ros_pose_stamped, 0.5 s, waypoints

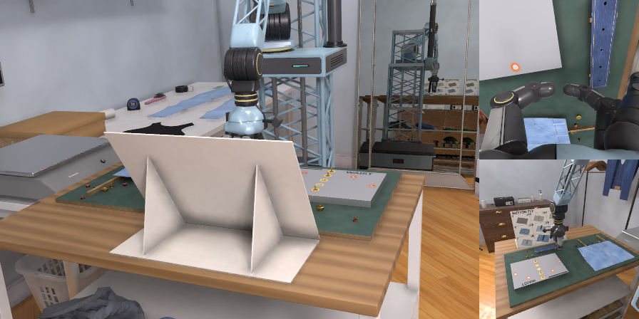R 736 195 79, 3 0 -100, 98 -20 3, 12, tips 0 -19 157, 30 125 157, 0 17 160, -30 120 161. Base. Camera 1952 777 520, -86 -43 -29, -43 90 -7
pose: {position: {x: 0.7359, y: 0.1949, z: 0.0794}, orientation: {x: 0.774, y: 0.633, z: 0.012, w: 0.010}}
gripper: {position: 0.0122}
thumb: {thumb_x: 0.0000, thumb_y: -0.0186, thumb_z: 0.1573}
index: {index_x: 0.0303, index_y: 0.1249, index_z: 0.1565}
middle: {middle_x: 0.0000, middle_y: 0.0168, middle_z: 0.1599}
ring: {ring_x: -0.0303, ring_y: 0.1201, ring_z: 0.1611}
base: {forward: 0.0000, left: 0.0000, turn_left: 0.000}

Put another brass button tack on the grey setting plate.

pose: {position: {x: 0.8325, y: 0.1080, z: 0.0794}, orientation: {x: 0.936, y: 0.353, z: 0.004, w: 0.006}}
gripper: {position: 0.0128}
index: {index_x: 0.0303, index_y: 0.1248, index_z: 0.1566}
middle: {middle_x: 0.0000, middle_y: 0.0172, middle_z: 0.1598}
ring: {ring_x: -0.0303, ring_y: 0.1219, ring_z: 0.1591}
base: {forward: 0.0004, left: 0.0000, turn_left: 0.000}
